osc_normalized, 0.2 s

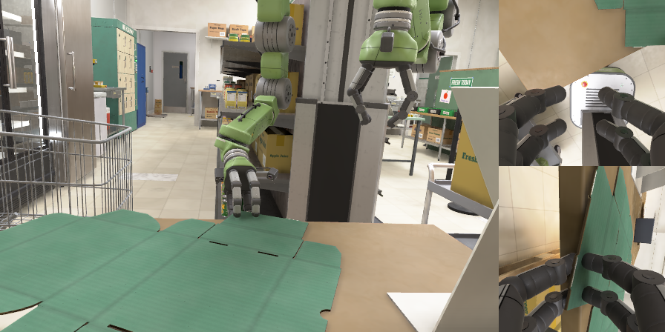R 447 -65 6, 74 50 -45, 37 25 89, 0, tips 18 -8 144, 18 7 144, -18 6 144, -18 -8 145. L 369 154 209, 0 0 -100, 0 -100 0, 30, tips 18 23 146, 18 -23 146, -18 -23 146, -18 23 146. Base. Camera 1072 207 253, -90 -39 -21, -41 91 5

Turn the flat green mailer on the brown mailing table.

[0.000, 0.000, 0.000, 0.000, 0.000, 0.000, 1.00, 0.000, 0.000, 0.000, 0.000, 0.000, 0.000, 0.000, 0.000, 0.000, 0.000, 0.000, 0.000, 0.002, -0.003, 0.000, 0.000, 0.000, 0.000, 0.52, 0.000, 0.000, 0.000, 0.000, 0.000, 0.000, 0.000, 0.000, 0.000, 0.000, 0.000, 0.000, -0.029, -0.161, 0.062]
